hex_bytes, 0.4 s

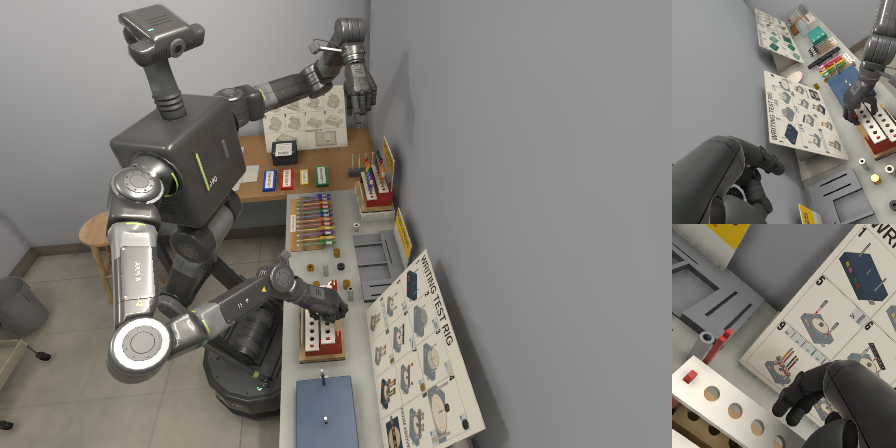R -60 829 545, 4 100 -1, 99 -4 10, 43, tips 15 18 124, 24 76 126, 6 76 126, -10 40 66, -21 39 59. L 33 441 929, -2 100 -5, -24 4 97, 59, tips 15 3 125, 19 -100 126, 5 -43 85, -10 -40 66, -21 -39 60. Base. Camera 928, -3 67 74, 100 4 0

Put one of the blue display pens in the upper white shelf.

8008008008008008008D780080080080080080080080080080080080080080080080080080080080080040D8008008007E87FA7FF8028037E3800800800800800800800800800
